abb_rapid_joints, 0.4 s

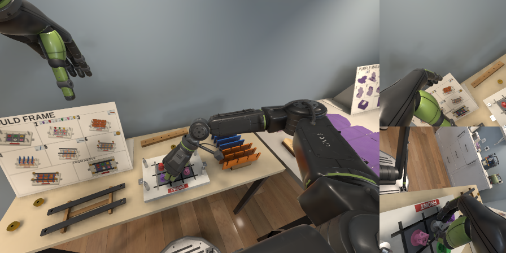R joints 86 42 -102 112 108 -47 -73, 376 -47 47, 25 14 -96, -58 81 -4, 22, tips 16 28 124, 24 65 125, 7 66 126, -10 40 62, -22 40 56. L joints 124 36 -77 101 90 -102 64, 443 127 424, 0 0 -100, -100 0 0, 96, tips 15 12 123, 21 -106 124, 4 -106 125, -13 -107 122, -28 -104 102. Torso joints 354. Base. Camera 102 -24 549, 70 -22 -68, -29 -96 0
T_ROB_R: MoveAbsJ [86.1,41.6,-102.4,112.0,108.2,-47.0,-73.0], vmax, fine, tool0;
T_ROB_R: g_MoveTo 22.1;
T_ROB_R: Set_thumb [15.5,28.5,124.4];
T_ROB_R: Set_index [23.8,65.3,125.2];
T_ROB_R: Set_middle [6.7,65.9,125.7];
T_ROB_R: Set_ring [-9.9,40.2,62.0];
T_ROB_R: Set_little [-21.8,40.0,56.4];
T_ROB_L: MoveAbsJ [124.2,36.3,-76.7,100.6,89.9,-101.9,64.1], vmax, fine, tool0;
T_ROB_L: g_MoveTo 96.0;
T_ROB_L: Set_thumb [15.1,12.0,123.1];
T_ROB_L: Set_index [21.1,-105.7,124.2];
T_ROB_L: Set_middle [4.0,-106.2,125.3];
T_ROB_L: Set_ring [-12.5,-106.9,121.5];
T_ROB_L: Set_little [-28.1,-104.4,102.2];
Set_torso [354.0];
Set_base [0.0,0.0,0.0];

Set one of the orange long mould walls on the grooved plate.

T_ROB_R: MoveAbsJ [91.5,39.6,-98.5,109.7,116.6,-56.3,-70.0], vmax, fine, tool0;
T_ROB_R: Set_thumb [15.6,28.2,124.4];
T_ROB_R: Set_index [23.9,64.9,125.3];
T_ROB_R: Set_middle [6.7,66.3,125.7];
T_ROB_R: Set_ring [-9.9,40.1,64.8];
T_ROB_R: Set_little [-20.8,38.8,59.1];
T_ROB_L: MoveAbsJ [124.1,36.4,-76.7,100.7,89.9,-101.8,64.1], vmax, fine, tool0;
Set_base [0.0,-0.1,0.0];
